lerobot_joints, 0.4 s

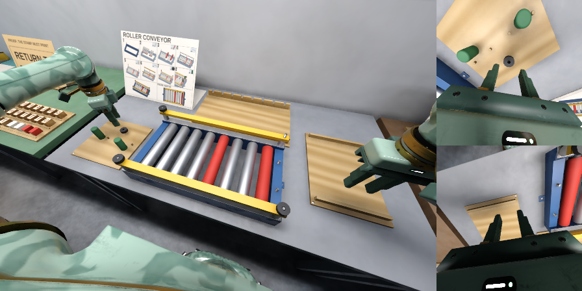R joints 142 55 -126 130 132 -90 92, 399 -243 157, 1 -1 -100, 0 100 -1, 33. L joints 89 77 -80 81 120 -105 -13, 481 547 74, 0 0 -100, 77 64 0, 43. Torso joints 248. Base. Head 17 52. Camera 177 22 467, 59 18 -78, 30 -95 0
{"right_j1.pos": 141.8, "right_j2.pos": 55.4, "right_j3.pos": -126.4, "right_j4.pos": 129.8, "right_j5.pos": 131.6, "right_j6.pos": -89.7, "right_j7.pos": 92.1, "right_grip.pos": 30, "left_j1.pos": 88.6, "left_j2.pos": 76.5, "left_j3.pos": -80.0, "left_j4.pos": 80.9, "left_j5.pos": 120.5, "left_j6.pos": -105.2, "left_j7.pos": -13.0, "left_grip.pos": 39, "t1.pos": 247.7, "forward.pos": 0.0, "left.pos": 0.0, "turn_left.pos": 0.0, "pan.pos": 17.3, "tilt.pos": 51.7}

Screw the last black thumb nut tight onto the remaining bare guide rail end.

{"right_j1.pos": 141.8, "right_j2.pos": 55.4, "right_j3.pos": -126.4, "right_j4.pos": 129.9, "right_j5.pos": 131.6, "right_j6.pos": -89.7, "right_j7.pos": 92.1, "right_grip.pos": 30, "left_j1.pos": 83.1, "left_j2.pos": 75.5, "left_j3.pos": -80.8, "left_j4.pos": 79.8, "left_j5.pos": 116.1, "left_j6.pos": -96.6, "left_j7.pos": -17.2, "left_grip.pos": 39, "t1.pos": 247.7, "forward.pos": -0.1, "left.pos": 0.0, "turn_left.pos": 0.0, "pan.pos": 17.2, "tilt.pos": 51.7}
